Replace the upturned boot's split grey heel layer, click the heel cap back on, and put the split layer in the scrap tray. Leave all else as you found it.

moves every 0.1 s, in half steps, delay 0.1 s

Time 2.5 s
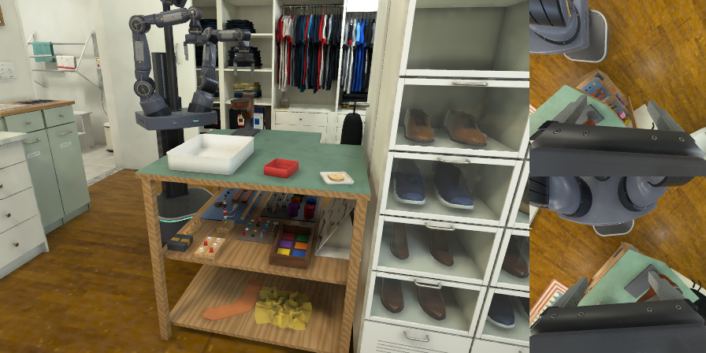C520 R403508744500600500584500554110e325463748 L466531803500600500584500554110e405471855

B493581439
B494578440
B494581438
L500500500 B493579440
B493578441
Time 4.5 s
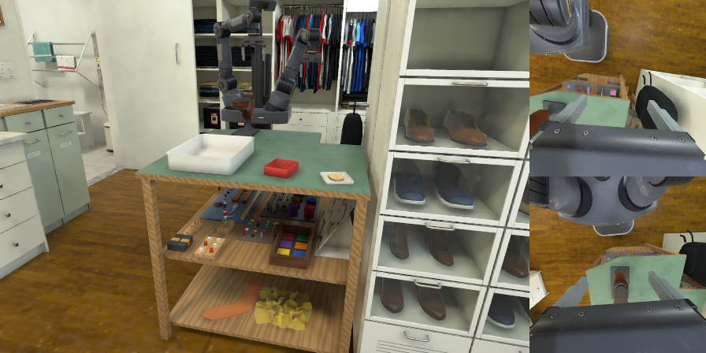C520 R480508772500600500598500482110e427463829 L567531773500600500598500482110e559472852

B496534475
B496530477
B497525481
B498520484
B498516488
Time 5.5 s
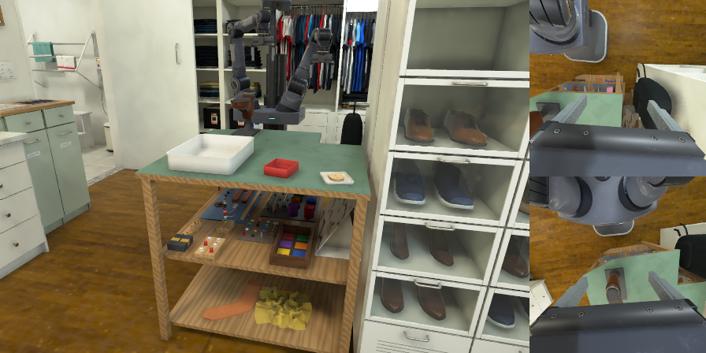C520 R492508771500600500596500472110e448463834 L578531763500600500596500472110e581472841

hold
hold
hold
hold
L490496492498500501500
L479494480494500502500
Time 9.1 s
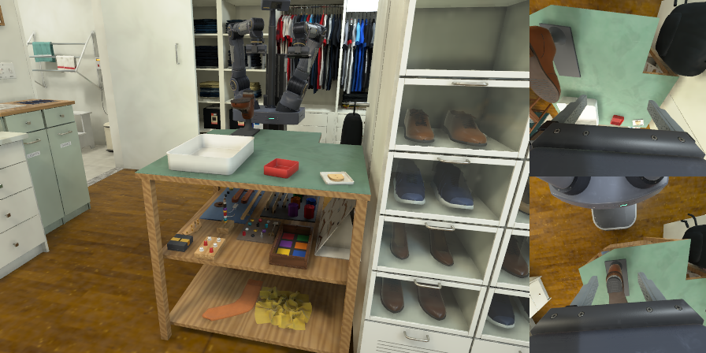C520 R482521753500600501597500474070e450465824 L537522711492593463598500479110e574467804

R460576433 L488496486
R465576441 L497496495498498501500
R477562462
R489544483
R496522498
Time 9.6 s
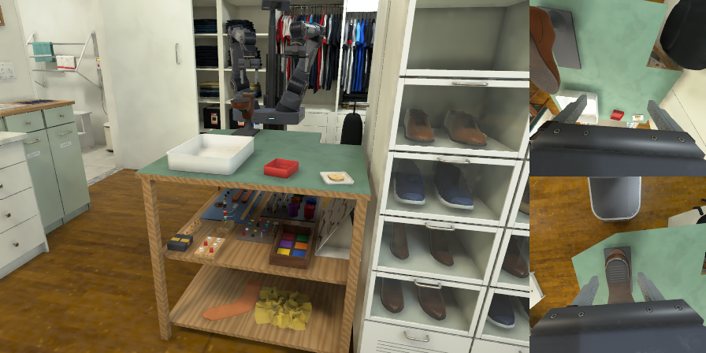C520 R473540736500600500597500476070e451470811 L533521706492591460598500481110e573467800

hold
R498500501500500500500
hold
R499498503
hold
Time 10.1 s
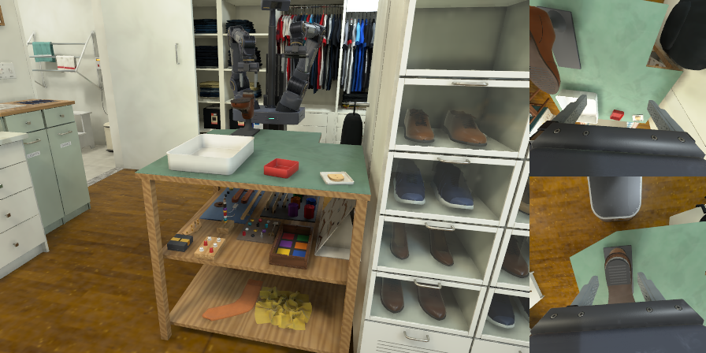C520 R473543736500600500597500476070e451470810 L533521706492591460598500481110e573467800

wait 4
R498498504
hold
hold
R499498503
hold
hold
R498508501
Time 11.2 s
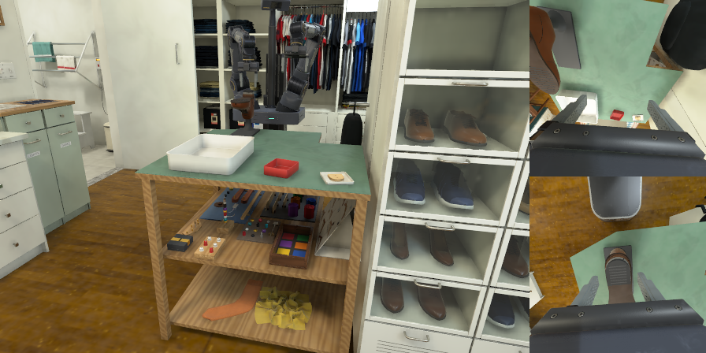C520 R473543736500600500597500476070e451470810 L533521706492591460598500481110e573467800

R498520501500498500500
R498528501
R500528500500498500469
R500520500
R499510503
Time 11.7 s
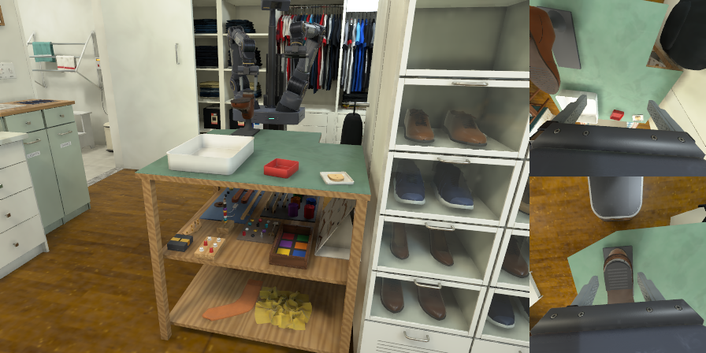C520 R473548735500600500597500477069e451471809 L533521706492591460598500481110e573467800

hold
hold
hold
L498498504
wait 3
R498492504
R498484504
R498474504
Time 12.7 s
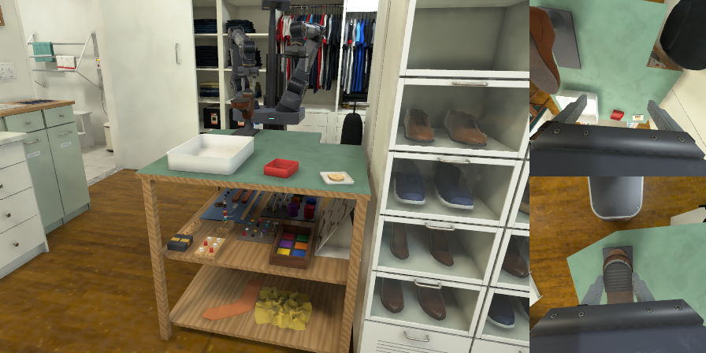C520 R473549735500600501597500477050e451471808 L533521706492591460598500481110e573467800

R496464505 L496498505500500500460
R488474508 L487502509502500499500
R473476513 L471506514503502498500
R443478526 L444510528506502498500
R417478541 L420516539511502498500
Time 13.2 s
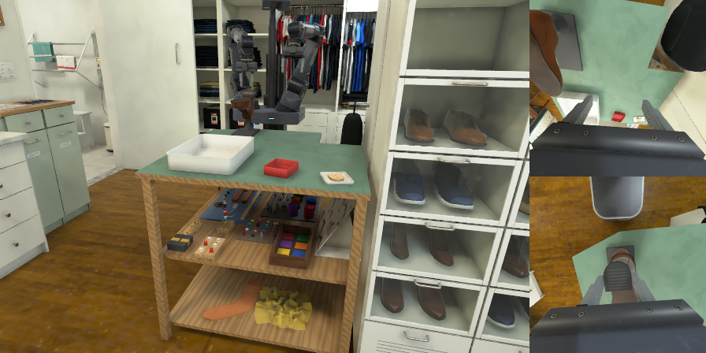C520 R469542737500600500597500477050e449470811 L530522708493592462598500481082e572467799

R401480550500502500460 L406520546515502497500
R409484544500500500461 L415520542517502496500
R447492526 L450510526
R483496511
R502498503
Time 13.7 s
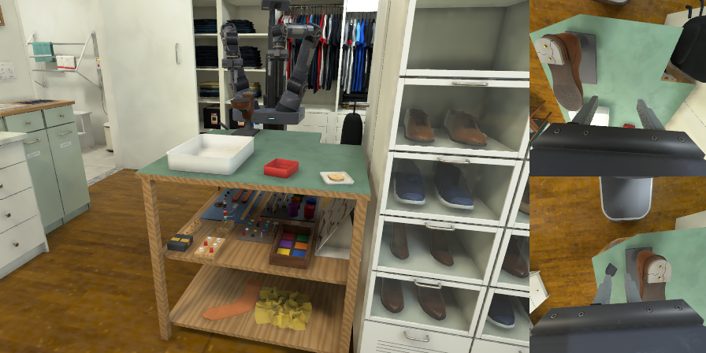C520 R450539746501600500597499477015e439467823 L511526716495596472598499480070e566468792

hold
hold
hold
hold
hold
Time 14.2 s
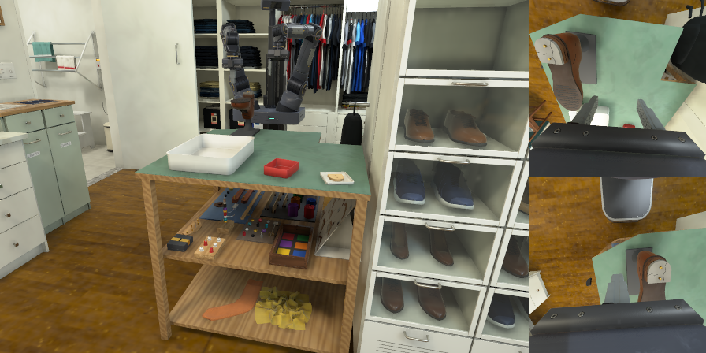C520 R450539746500600500597500477000e439467823 L512526716494596472598500480070e566468792

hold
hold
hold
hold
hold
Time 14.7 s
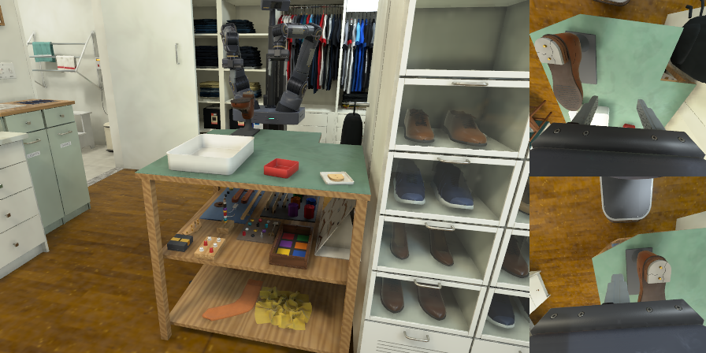C520 R450539746500600500597500477000e439467823 L512526716494596472598500480070e566468792

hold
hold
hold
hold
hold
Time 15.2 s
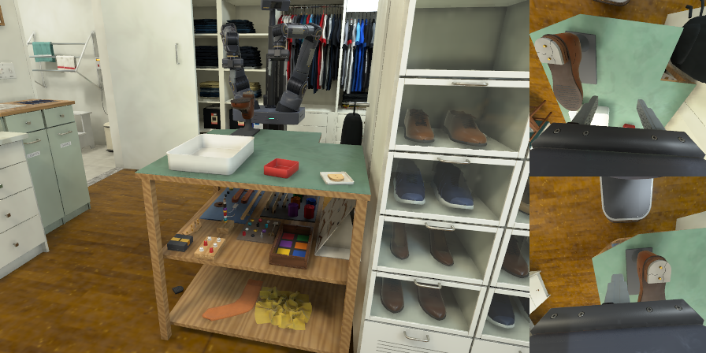C520 R450539746500600500597500477000e439467823 L512526716494596472598500480070e566468792

hold
R489500491500500500540
R477502477500500500540
R457506454500500500540
R447508442500500500540
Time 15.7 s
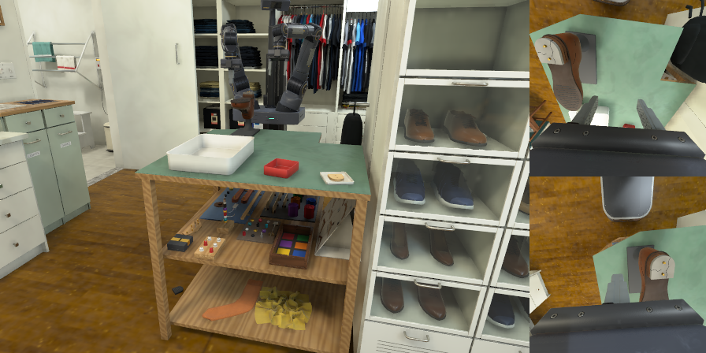C520 R447539743500600501597500477003e439467820 L512526716494596472598500480070e566468792

R453508447498500501540
R468506463498500501540
R484502484498500501531
hold
hold
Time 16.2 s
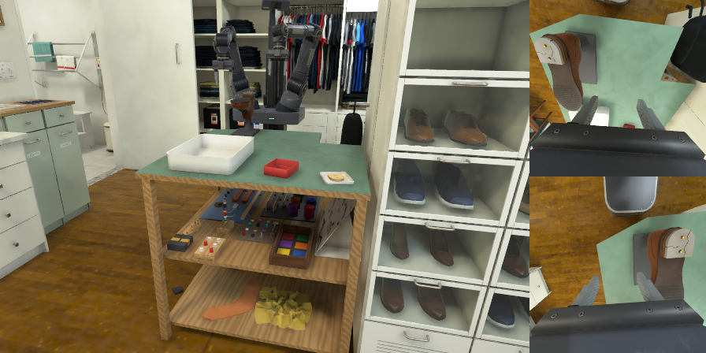C520 R438541733500600500597500477070e438471810 L512526716494596472598500480070e566468793

hold
hold
L501504516511502498500
L504510531521502496500
L509520549527502494500
L513524563527502494500
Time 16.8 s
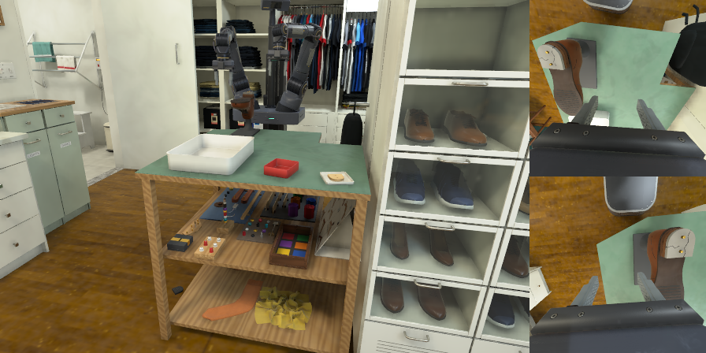C520 R438541733499600500597501477070e438471811 L512527719496598478598500479070e566468791

L512522562527504494500
L507514543526504495500
L503506522517502496500
hold
L501498504
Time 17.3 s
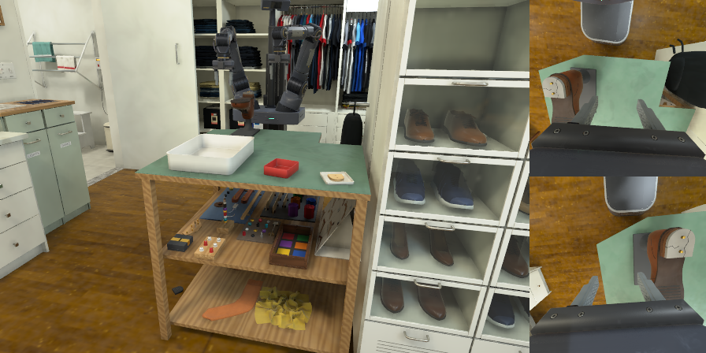C520 R438541733499600500597501477070e438471811 L515532730500600500597500476070e565468790

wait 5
L501500502
hold
hold
hold
R501496519502500499500 L501498502
R501494540505500497500
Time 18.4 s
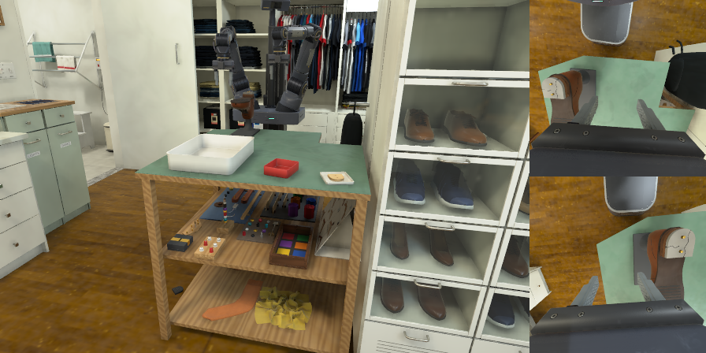C520 R438541733499600500597501477070e438471811 L515532730500600500597500476070e565468790

R500490575509500496500
R500486601514500496500
R501484620515500497500
R500484623518500498500
R500486623518500498500
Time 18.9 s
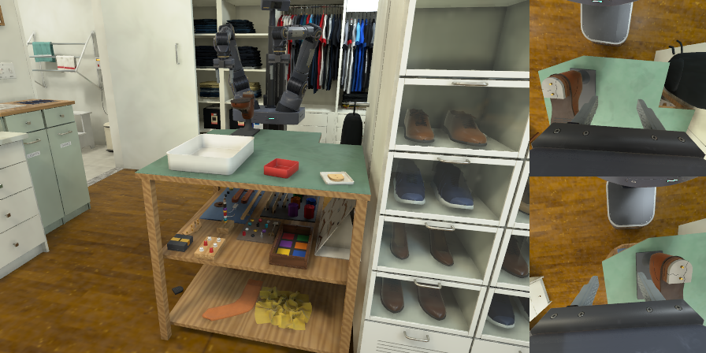C520 R438538752502600509597500477070e434467825 L515532730500600500597500476070e565468790

R500486625518500495500
R501484620517500496500
R502484614517500496500
R501488588513500498500
R501492559511500498500
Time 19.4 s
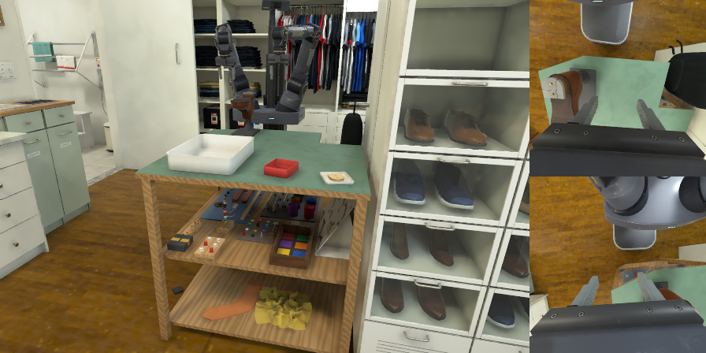C520 R439535782505597522597500477070e428466846 L515532730500600500597500476070e565468790

R501496531
R501498512 L501500502
hold
hold
hold
hold
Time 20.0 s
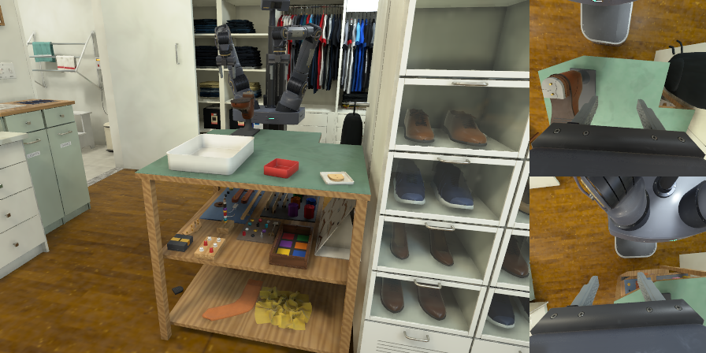C520 R439534790506596527597500477070e426466851 L515532730500600500597500476070e565468790

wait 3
R499496496496500501500 L488500503
R497492488491500501500 L470504506
R489486473485498503500 L443510509
R485480460479498504500 L423514511
R480474446470498506500 L405518513
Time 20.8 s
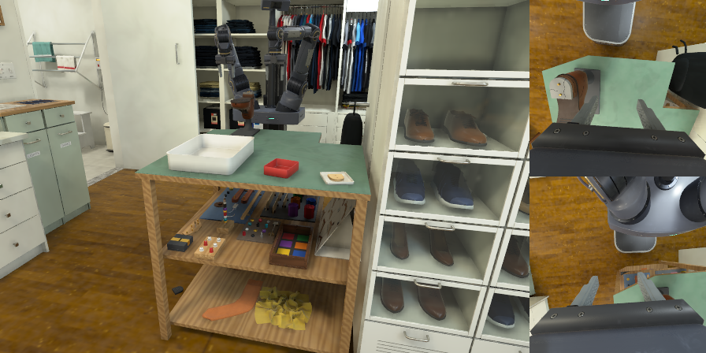C520 R437532786505598520598500478070e426466852 L507534731500600500597500476070e563469788

R476470439464498507500 L402520512
R474466436461496507500 L399524515
R474464433460496508500 L401526514
R476464432460496508500 L410528512
R476464432462496508500 L427528510
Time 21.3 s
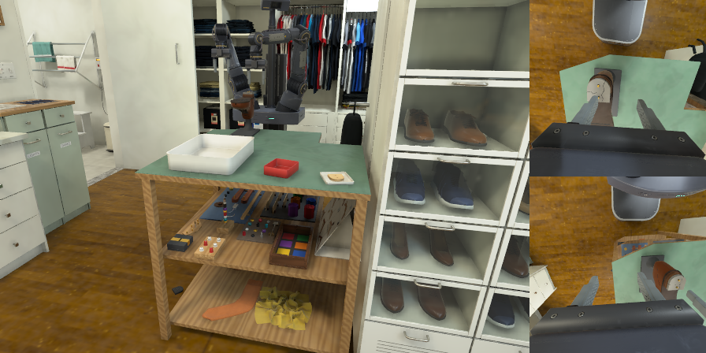C520 R431524769499599488598499481070e425467854 L481540734501600500597499476070e547472778

R475464435462496508500 L454524507
R475462435462498508500 L478520503
R479466444466498506500 L497510502
R486472454472498504500
R489480469481498503500
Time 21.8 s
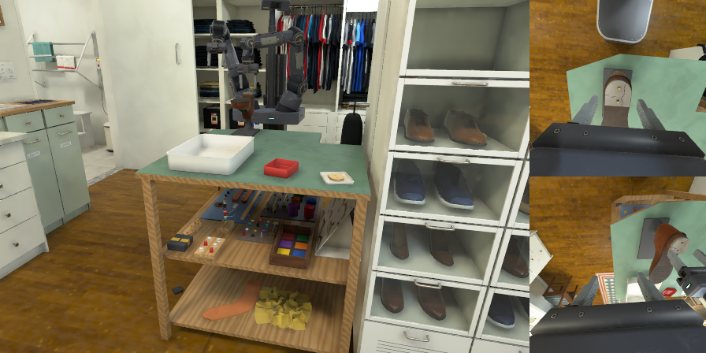C520 R425516753494590458599499484070e424467855 L472545735501600500597499476070e539475775

R494486480488498503500 L501500502
hold
R502496499
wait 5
R504500502 L503498501
hold
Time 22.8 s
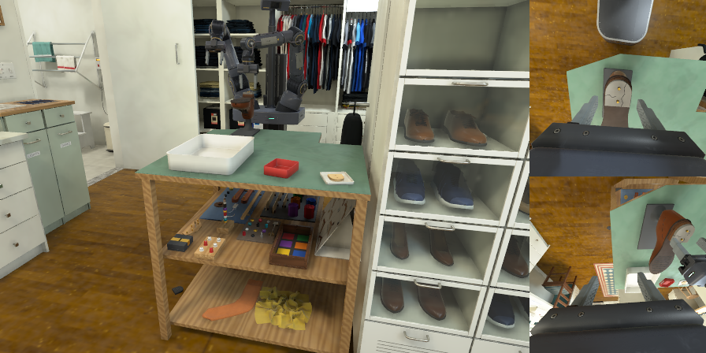C520 R423513749493587451599500485070e424467856 L472545735500600500597500476070e539475775

hold
hold
L503508501
L503520501
L503530501
L503528501500500500472
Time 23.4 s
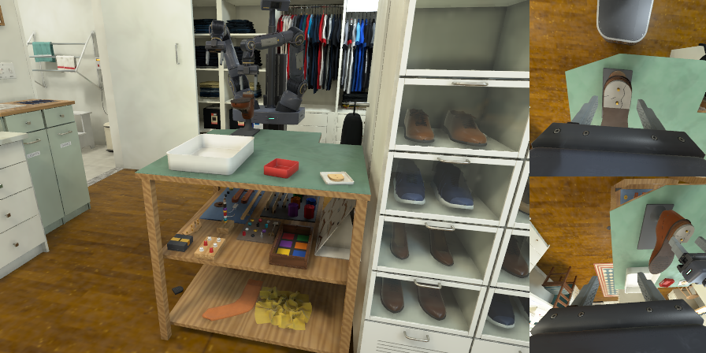C520 R423514749493587451599500485070e424467856 L473548735500600500597500476070e539475775

L503520501
L501510502
hold
hold
hold
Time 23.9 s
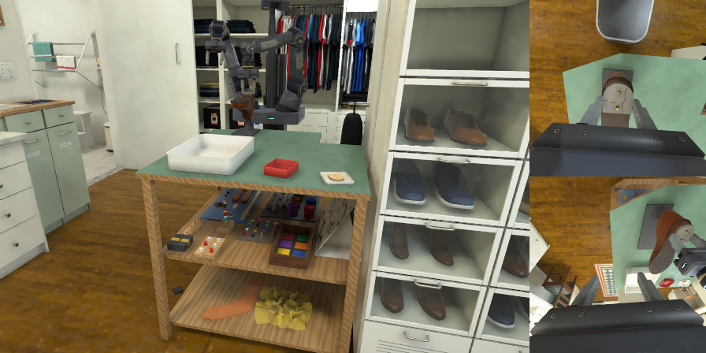C520 R423514749493587451599500485070e424467856 L473552735500600500597500476053e538476774

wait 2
R506500508502500499520 L503490501
R510504515506502498500 L503480501
R518508527513502498500 L502474503
R525512534519504497500 L507472503500498500500
R534518547526504495500 L523472499500492500500
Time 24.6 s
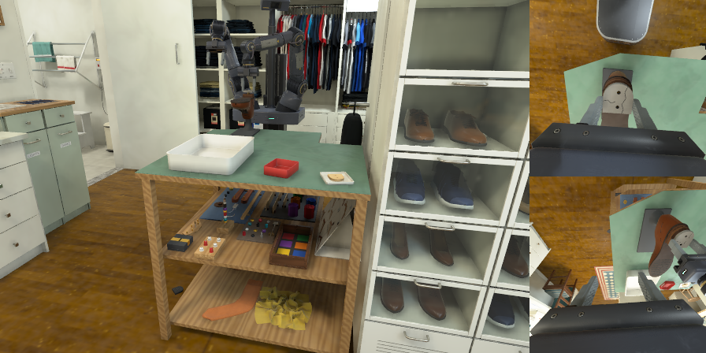C520 R425515751493589455599500484080e424467856 L473549735500600500597500476053e539475774

R541522557532506493500 L543470493501484502500
R544522562536506493500 L568470490500474500500
R544522562536506493500 L583470488500468500500
R544522562536506493500 L591472485500464500500
R542522563535506491500 L594474485500464500500
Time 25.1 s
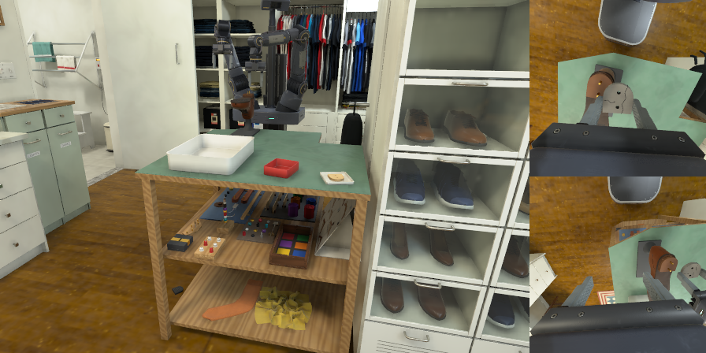C520 R434520765497598481598499479090e425467853 L485541733500600500600500493053e547472779

R541520561535506491500 L591478485500464500500
R541518561535504491500 L585480487500464500500
R536516553530504494500 L567486492500472500500
R529512543526504495500 L547490495499480498500
R521508532517502496500 L522494497499490498500
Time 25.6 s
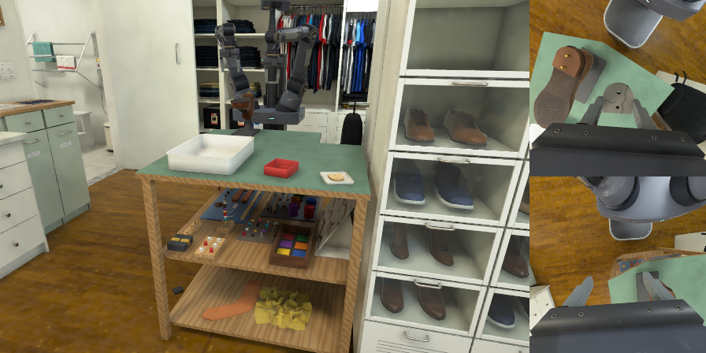C520 R445525780503599511597500474090e426466850 L507536729499600500597501524053e559469787

R513504520511502498500
R507502510
R503500505502500499500 L499500503500500500500
hold
hold
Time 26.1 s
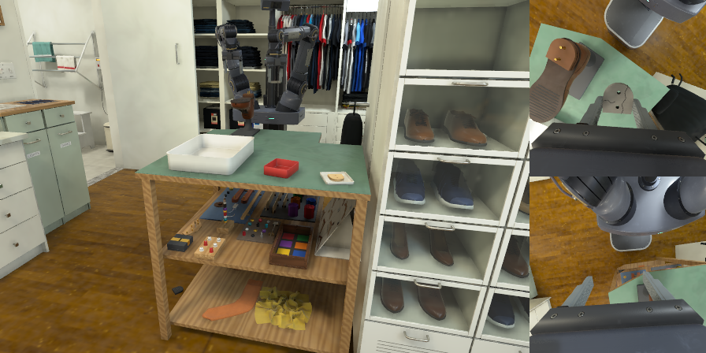C520 R448527784506598520596500473090e427466849 L510536728500600500596500528053e560469788

hold
hold
R498500501
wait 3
B500498502
B500494506
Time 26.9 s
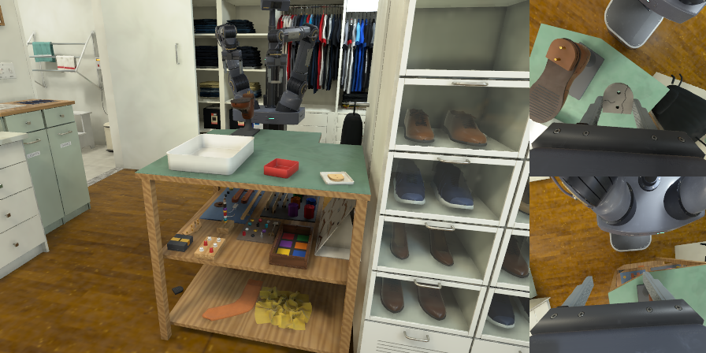C520 R448527784506598520596500473090e427466849 L510536728500600500596500528053e560469788

B500487512
B500479519
B501471526
B501464532
B502458538
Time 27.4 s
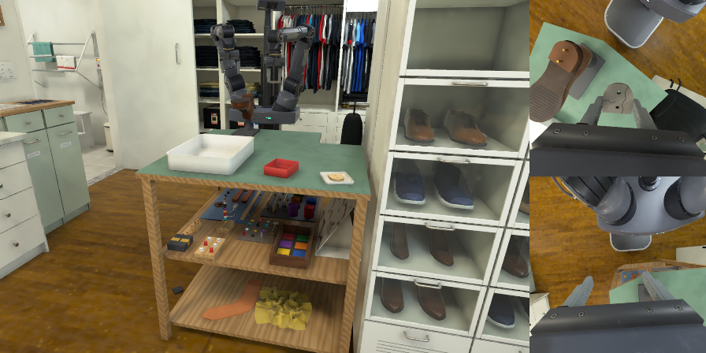C520 R442527783504598520598500479090e419466847 L508536731500600500594500534053e555469793

B502452544
B503445550
B503440554
B504437557
L501498502 B504432562
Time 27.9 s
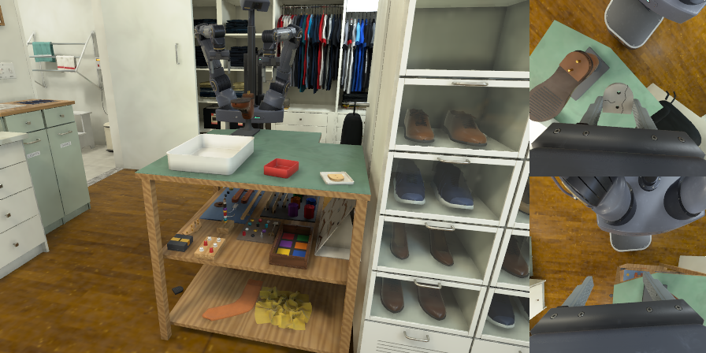C520 R428527779501598521600500496090e395466838 L501536738500600500587500550053e538469806

B504430563
B504428565
B505424569
B505424569
B506424569
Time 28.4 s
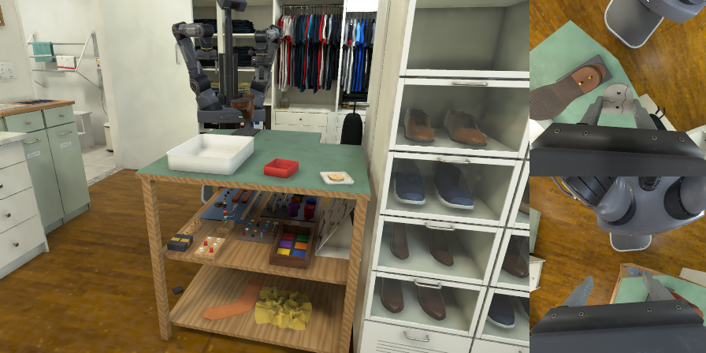C520 R409527768496598520598500519090e364466819 L489536746500600500573500569053e511469821

B506424569
B505425568
B504429565
B504431563
B504434560
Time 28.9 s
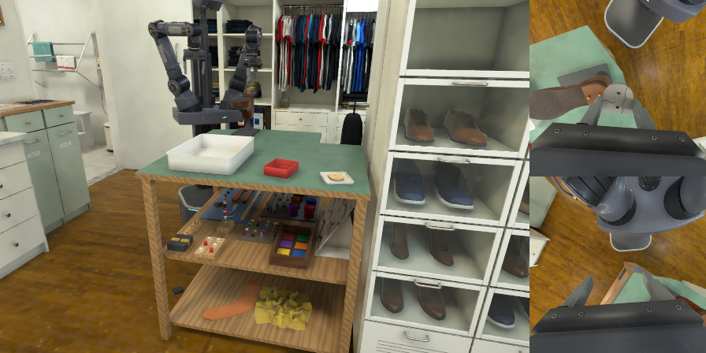C520 R392527753491598519591500542090e337466791 L476536752500600500554500584053e479469829

B504438556
B503443552
B503447548
B502453543
B501460536
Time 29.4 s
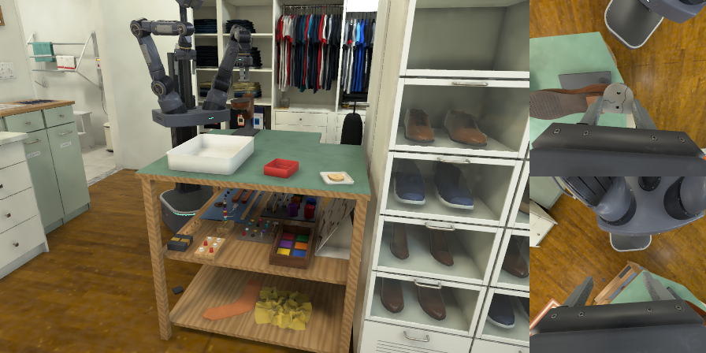C520 R382527738488598517580500560090e318466761 L464536753500600500536500593053e448469829

B501467530
B501474523
B501481518
B500489510
hold
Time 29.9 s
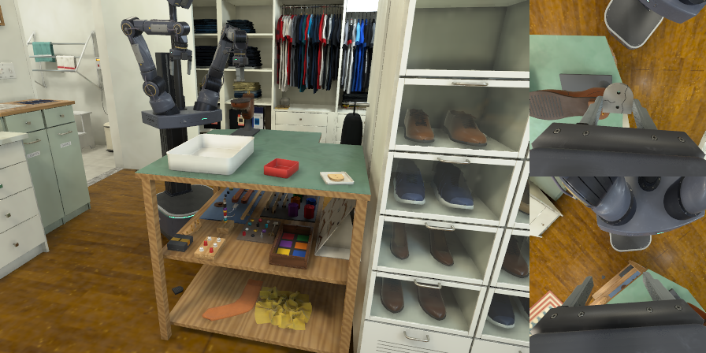C520 R379527731487598516575500566090e314466750 L460536753500600500529500596053e438469828

hold
hold
hold
hold
hold
B499495503
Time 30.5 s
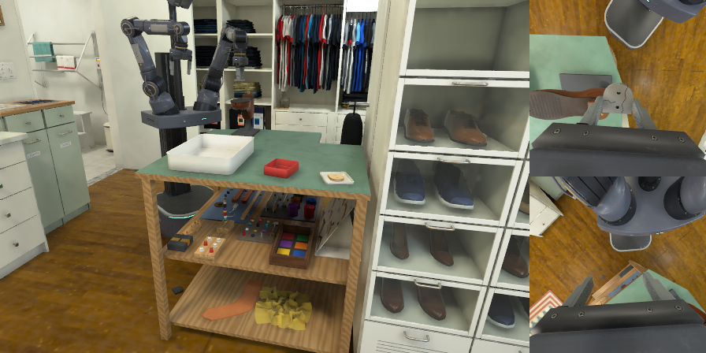C520 R379527732486598516575500566090e313466749 L460536753500600500529500596053e437469828

B499488507
B498480513
B497472517
B496465522
B495458525
